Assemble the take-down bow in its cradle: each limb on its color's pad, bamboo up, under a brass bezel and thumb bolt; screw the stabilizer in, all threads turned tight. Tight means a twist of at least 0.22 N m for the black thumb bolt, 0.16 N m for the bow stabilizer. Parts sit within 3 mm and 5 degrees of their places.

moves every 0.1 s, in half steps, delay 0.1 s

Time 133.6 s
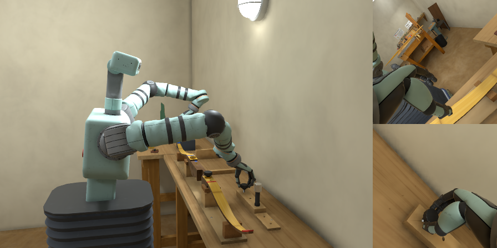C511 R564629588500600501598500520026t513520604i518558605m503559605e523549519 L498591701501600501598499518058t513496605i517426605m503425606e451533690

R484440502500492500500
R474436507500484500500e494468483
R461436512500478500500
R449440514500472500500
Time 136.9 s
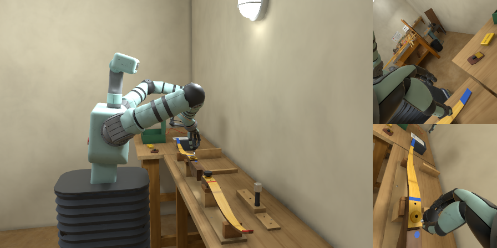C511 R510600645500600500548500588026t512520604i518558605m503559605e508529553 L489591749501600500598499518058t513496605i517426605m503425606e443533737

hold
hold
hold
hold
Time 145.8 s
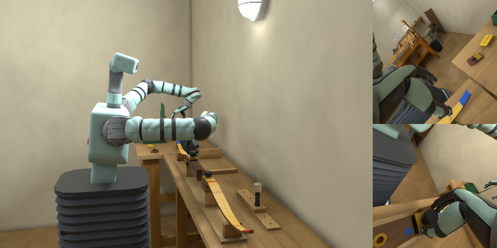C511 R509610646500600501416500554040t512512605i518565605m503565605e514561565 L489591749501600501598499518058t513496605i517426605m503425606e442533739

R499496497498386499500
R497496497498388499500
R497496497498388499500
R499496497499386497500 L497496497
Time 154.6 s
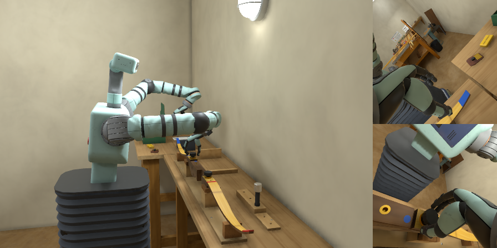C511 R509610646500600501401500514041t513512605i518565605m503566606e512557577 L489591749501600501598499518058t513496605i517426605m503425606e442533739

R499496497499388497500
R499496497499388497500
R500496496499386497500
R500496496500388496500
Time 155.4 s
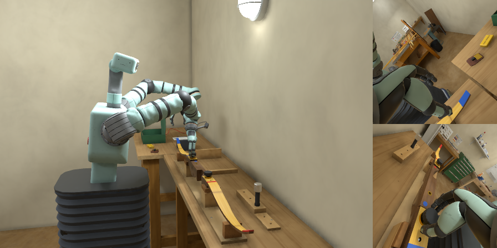C511 R510610646499600500512500401040t513513605i518566605m503566606e495535604 L489591749501600501598499518058t513496605i517426605m503425606e442533739

R499496497501388498500e504460469
R499496497500388500500
R498496499500390500500
R498496499500388500500
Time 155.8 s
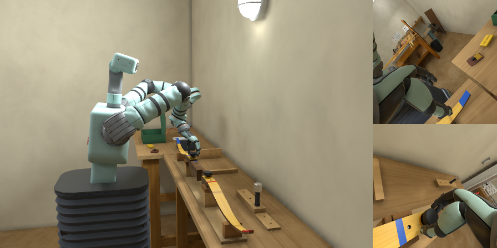C511 R510610646500600500576500436040t513513605i518566605m503566606e495529598 L489591749501600500598499518058t513496605i517426605m503425606e442533738

R496496499500388500500e528484429
R496496499502390501500
R499498497501390503500
R498498495501390503500
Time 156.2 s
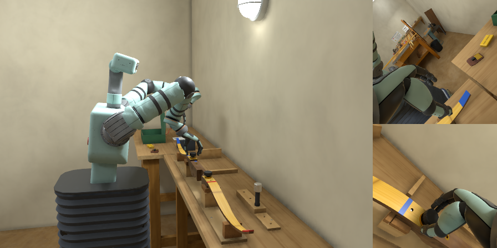C511 R509610647500600499599500516040t513513605i518566605m503566606e500524583 L489591749501600500598499518058t513496605i517426605m503425606e442533738

R498498495502394501500
R500498496502414501500
R501498498502440501500
R502498501501468503500
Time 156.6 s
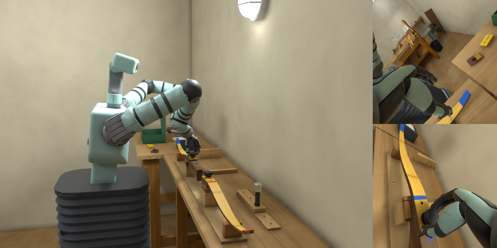C511 R509610646501600499559500581040t513513605i518566605m503566606e506526566 L489591749501600501598499518058t513496605i517426605m503425606e442533739

hold
R499496497502500501500
hold
R500498496
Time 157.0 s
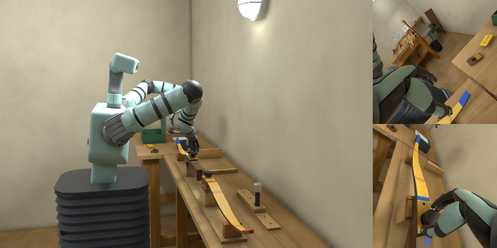C511 R509610647500600500547500588040t513513605i518566605m503566606e506527563 L489591749501600500598499518058t513496605i517426605m503425606e442533739

Rt500503500i500497500m500496500
Rt500506500i500495500m500494500
R499498497i500495500m500494500
Rt500505500i500495500m500494500
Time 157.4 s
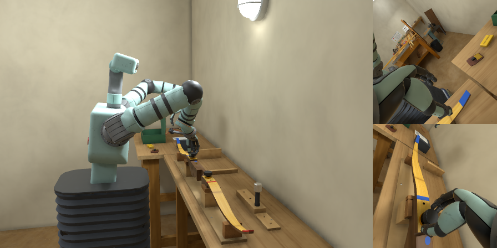C511 R509610647500600500547500588035t513515605i518563605m503562606e506527563 L489591749501600501598499518058t513496605i517426605m503425606e442533739

R499498497500502500500t500500499i500495500
Rt500505499i500498500m500498499
R499498497500502500500t501513497i500494498m500497498
R497498497500508500500t502521495i499489497m500494498
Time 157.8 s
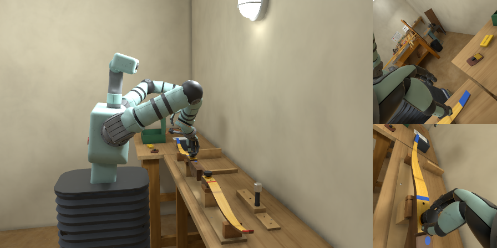C511 R509610647500600500548500588029t513517604i518559606m503558606e506527563 L489591749501600501598499518058t513496605i517426605m503425606e442533739

R497496497500518500500t502521494i499489497m500494498
R499496497500536500500t502521494i499488497m500493498
R500496500500558500500t501514497i499491498m501494498
R500496500500586500500
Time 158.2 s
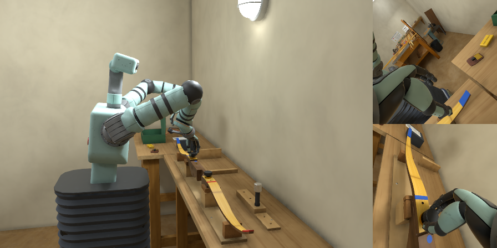C511 R509610646500600500561500580026t513520604i518559605m503559605e506527565 L489591749501600501598499518058t513496605i517426605m503425606e442533739

R501498498498606499500t501515496e473484590
R501496498499614497500t502518495i500489497
R499496497499616497500t502520495i500488497m500493498
R499496497498618499500t502521494
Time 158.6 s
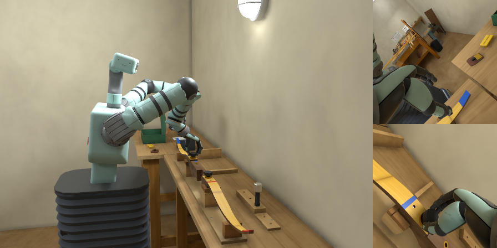C511 R510610647499600500598501518027t512519604i518559605m504558605e501524582 L489591749501600501598499518058t513496605i517426605m503425606e442533739

R500496496498616499500
R498496495501616498500
R498496495501616498500
R498496495500616500500
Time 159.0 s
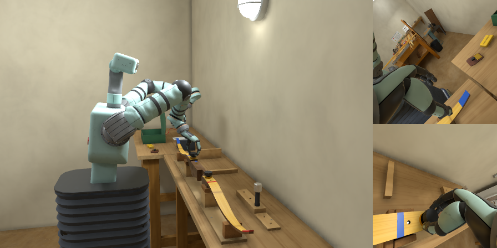C511 R510610647500600500576500435026t512519604i519559605m503558605e496529598 L489591749501600501598499518058t513496605i517426605m503425606e442533738

R497496497500616500500
R497498497500614500500e507556520
R495496496500614500500
R495496496500614500500
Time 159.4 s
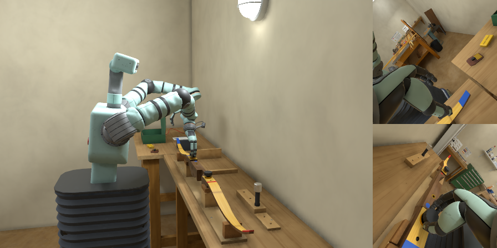C511 R510611646500600500497500400026t512520604i519559605m503559606e495539604 L489591749501600501598499518058t513496605i517426605m503425606e442533739

R497498497500614500500
R495498496500614500500t503520494i498487496m500492497
R495498496498614499500t503517496i498489497m500493498
R495498496498616499500t502515496i499490497e549552410
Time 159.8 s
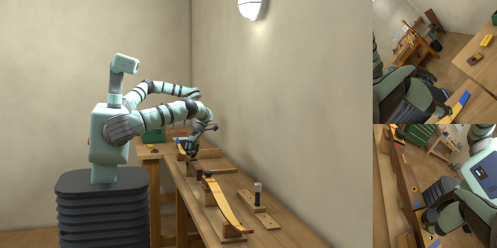C511 R510611646500600500421500439026t513520604i519559605m503558605e503548597 L489591749501600501598499518058t513496605i517426605m503425606e442533739

R495498496500616500500t502517495i499489497
R495498496503616499500t501519495i499488497
R495498496501616498500t501521494m501493498
R496498499500616500500
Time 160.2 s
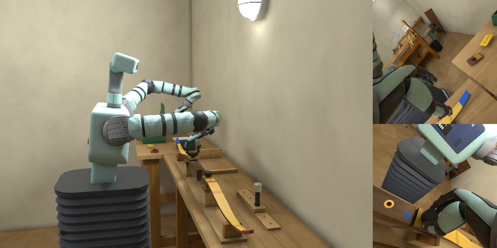C511 R509611646501600499402501522026t514519604i518559605m503558605e513559575 L489591749501600501598499518058t513496605i517426605m503425606e442533739

R496498499502614501500
R496498499503602499500
R496498499503586499500e498498450
R496498499503568499500
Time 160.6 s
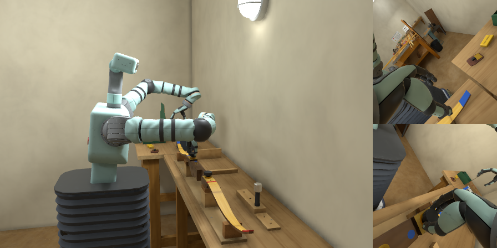C511 R509611646500600499451501587026t513519604i518559605m503558606e515562555 L489591749501600500598499518058t513496605i517426605m503425606e442533739

R498498499503550499500
R498498499500526500500
R496496499500508500500t502517495i499489497m500494497
Rt502514497i499491498m500495498
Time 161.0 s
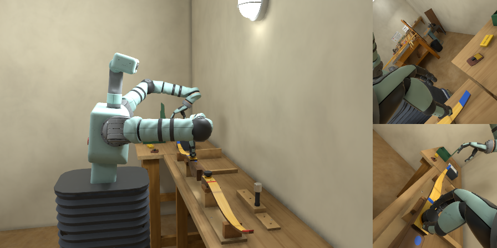C511 R509611646499600500488500599026t513519604i518559605m503558606e514560551 L489591749501600501598499518058t513496605i517426605m503425606e442533739

hold
hold
hold
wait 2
R496496499
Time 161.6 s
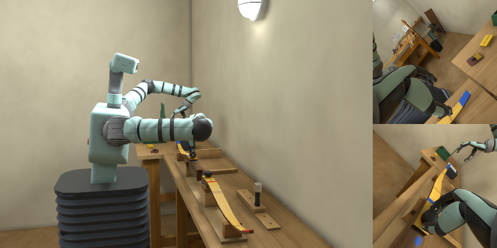C511 R509610646500600500488500599027t513519605i517558605m503558605e514560551 L489591749501600501598499518058t513496605i517426605m503425606e442533739

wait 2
Rt501508498i500496499m501497499
R496496499500498500500t501500500i501500500m500499500
R496496499500492500500t500499500i500501500m500501500
R497496497500482500500t500499500i500502500m500502500
R497498497500462500500t500499500i499503500m500503500
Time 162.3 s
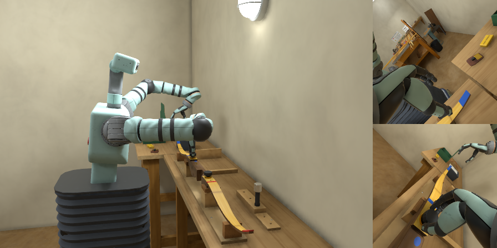C511 R509610647499600500483500599030t513516605i518559605m503559605e514560551 L489591749501600501598499518058t513496605i517426605m503425606e442533739

R499498497500442500500t500498500i500503500m500503500
R500498496500418500500t500495500i500505500m500506500
R500498496500398500500t500496500
R501496498502388501500t500498500m501503500
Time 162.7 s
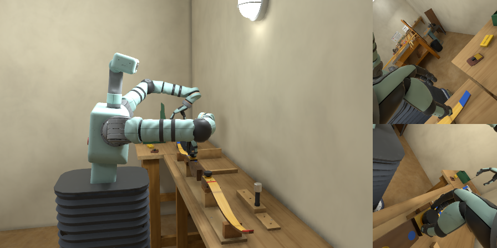C511 R509611646500600499429500571039t513513605i517565605m503565605e515562560 L489591749501600501598499518058t513496605i517426605m503425606e442533739

R499496497502386501500
R497496497500386500500
R499496497499386497500
R499496497499386497500
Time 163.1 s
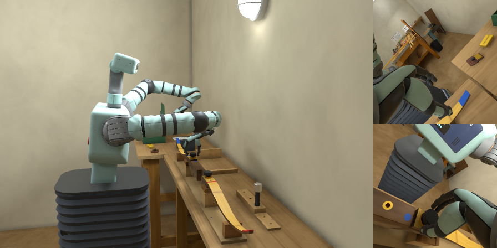C511 R509611646499600501400499503041t513512605i517566605m504566605e512558577 L489591749501600501598499518058t513496605i517426605m503425606e442533739

R499496497499388497500
R499496497499388497500
R500496496499388497500
R501496496499386497500
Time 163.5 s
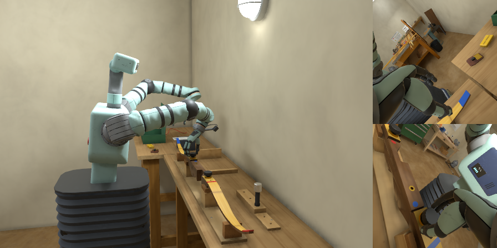C511 R509611646499600501432500427041t513512605i517566605m504566605e503548597 L489591749501600501598499518058t513496605i517426605m503425606e442533739

R501496496499386497500
R500496496499386497500
R500496496500386496500
R501498498501388498500
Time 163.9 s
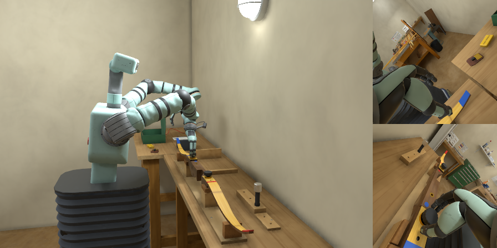C511 R510610646499600500511500401041t513512605i517566605m504566605e495538604 L489591749501600500598499518058t513496605i517426605m503425606e442533739

R501498498500388500500
R499496497500388500500e511466461
R496496499501388498500
R496496499502390501500
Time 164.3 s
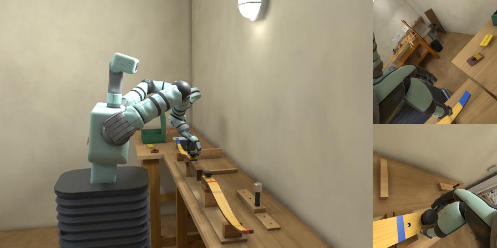C511 R510610647500600499583500444041t513512605i517566605m504566605e495529598 L489591749501600500598499518058t513496605i517426605m503425606e442533738

R496496499502390501500
R496496499502390501500
R499498497502388501500
R500498496501390503500
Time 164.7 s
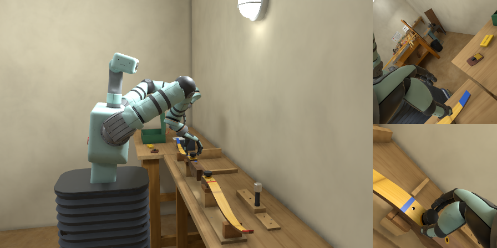C511 R509610647500600500597500526041t513512605i517566605m504566605e500523584 L489591749501600500598499518058t513496605i517426605m503425606e442533738

R500498496501394503500
R499498497502412501500
R501496498502440501500
R501496498502470501500
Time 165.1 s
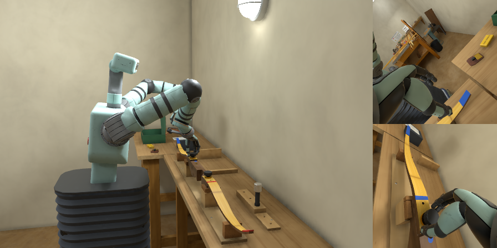C511 R509610647501600499555500584041t513512605i517566605m504566605e505526567 L489591749501600501598499518058t513496605i517426605m503425606e442533739

R501498498502490501500
hold
hold
hold
